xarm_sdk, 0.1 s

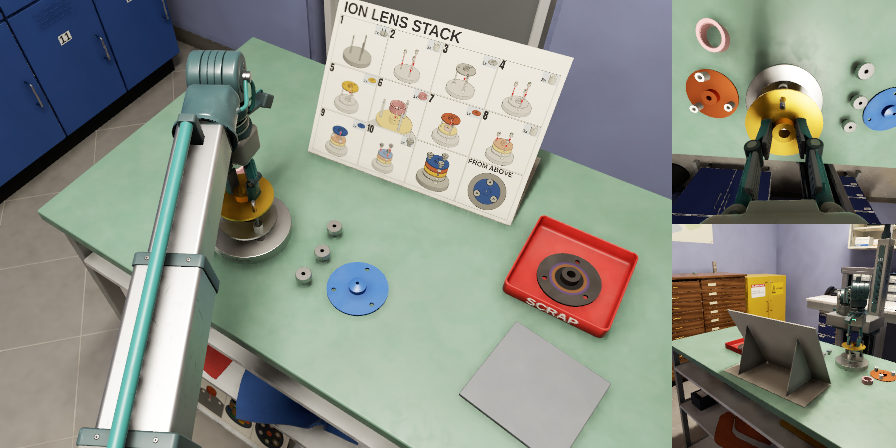R 724 388 115, 0 0 -100, 13 -99 0, 29. Camera 273 -124 845, 50 36 -78, 55 -83 -3
arm.set_servo_cartesian([724.2, 388.2, 115.3, -179.9, -0.1, 7.5])
arm.set_gripper_position(260)

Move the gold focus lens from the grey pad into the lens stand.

arm.set_servo_cartesian([724.2, 388.2, 109.4, -179.9, -0.1, 7.5])
arm.set_gripper_position(0)
